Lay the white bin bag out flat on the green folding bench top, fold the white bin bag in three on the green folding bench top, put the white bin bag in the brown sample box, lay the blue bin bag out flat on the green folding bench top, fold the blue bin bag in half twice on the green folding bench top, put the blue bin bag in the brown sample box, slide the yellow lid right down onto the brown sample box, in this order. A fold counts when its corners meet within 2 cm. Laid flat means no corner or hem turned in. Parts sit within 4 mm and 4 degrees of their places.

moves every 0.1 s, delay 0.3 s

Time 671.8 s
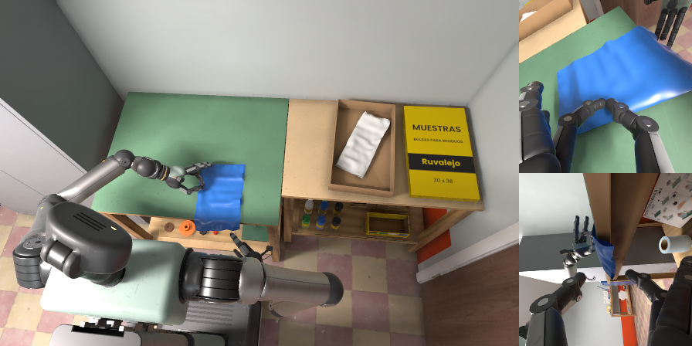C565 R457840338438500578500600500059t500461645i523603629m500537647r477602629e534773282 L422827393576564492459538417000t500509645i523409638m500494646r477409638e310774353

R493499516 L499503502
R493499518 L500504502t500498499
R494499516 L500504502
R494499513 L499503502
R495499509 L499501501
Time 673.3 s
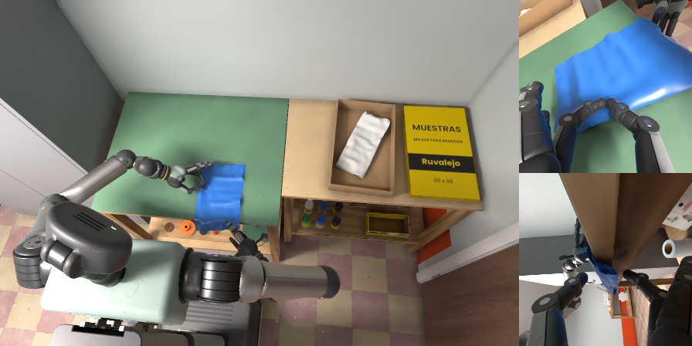C565 R452841351438500578500600500051t500465645i523603629m500533647r477602629e533775287 L422831395576564492459538417000t500509644i523409638m500494646r477409638e311775354

Rt500506500m500494500 Lt500496499m500506498r500499499
Rt500506500m500494500 Lt500493497i500502502m500511495r500501500
Rt500506500m500494500 Lt500491496i500507504m500513494r500504502
Rt500506500m500494500 Lr500507504
Rt500506500m500494500 Lt500492497i500505503r500507504
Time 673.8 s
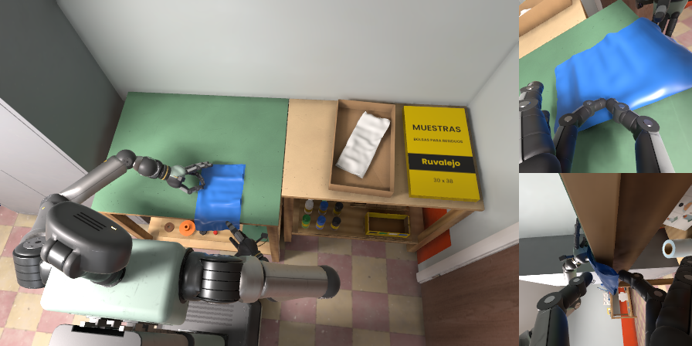C565 R452841351438500578500600500036t500472645i523603629m500526647r477602629e533775287 L422831395576564492459538417000t500509644i523409638m500495646r477409638e311775354

Rt500506500m500494500 Li500506503r500507504
Rt500506500m500494500 Lt500498500i500506503m500503499r500507504
Rt500506500m500494500 Lt500498499i500501500r500501500
Rt500506500m500494500 Lt500498499i500495497r500495497
Rt500506500m500494500 Lt500496498i500492496m500506497r500492495
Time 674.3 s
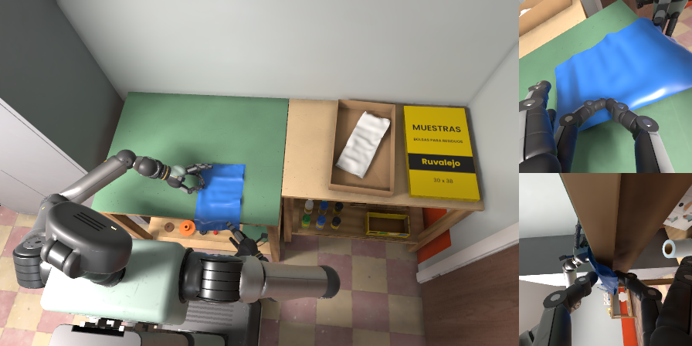C565 R452841351438500578500600500019t500480645i523603629m500517647r477602629e533775287 L422831395576564492459538417000t500508644i523418643m500495646r477417643e311775354

Rt500506499m500494499 Lt500493497i500495497m500511495r500495497
Rt500506499m500494499 Lt500492496i500502501m500513494r500501501
Rt500506500m500494500 Li500506503r500504503
Rt500505500m500495500 Lt500492497i500506503r500505503
Rt500506500m500494500 Lt500492497i500505503r500506503
